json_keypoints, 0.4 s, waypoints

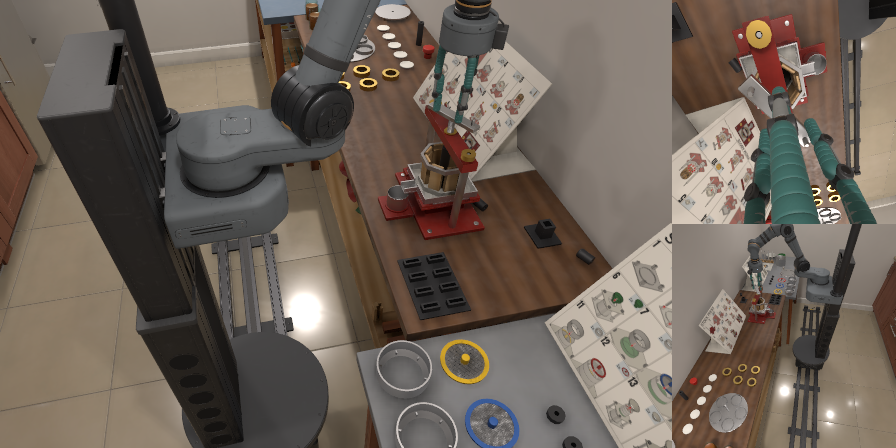R 540 132 1078, 0 0 -100, -88 -47 0, 52. Base. Camera 108 -682 1648, 15 68 -72, 98 -22 -1
{"arm": {"points": [540.3, 132.0, 1197.9, 571.7, 148.8, 1077.8, 508.2, 115.2, 1078.0]}, "base": [0.0, 0.0, 0.000]}

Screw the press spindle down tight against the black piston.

{"arm": {"points": [540.0, 132.7, 1179.4, 571.7, 148.9, 1059.4, 507.8, 116.2, 1059.5]}}
